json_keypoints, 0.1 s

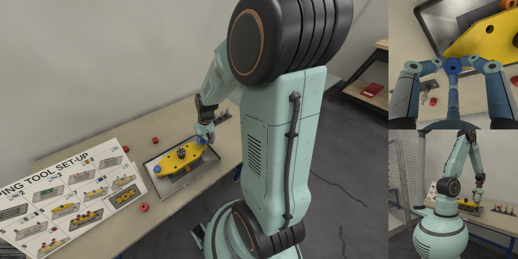R 351 -106 111, 1 0 -100, 76 65 1, 25, tips 0 -20 146, 18 10 146, -18 11 146. Base. Camera 35 166 694, 53 -37 -77, -57 -82 0
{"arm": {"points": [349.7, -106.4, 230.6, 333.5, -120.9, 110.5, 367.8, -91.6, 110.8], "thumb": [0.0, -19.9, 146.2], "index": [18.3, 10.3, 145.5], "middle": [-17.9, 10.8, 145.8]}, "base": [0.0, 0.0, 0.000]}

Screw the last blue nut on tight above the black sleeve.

{"arm": {"points": [349.6, -106.4, 224.6, 339.3, -116.0, 104.5, 362.0, -96.6, 104.7], "thumb": [0.0, -8.5, 141.1], "index": [7.8, 2.6, 140.3], "middle": [-6.7, 1.9, 139.8]}, "base": [0.0, 0.2, 0.000]}
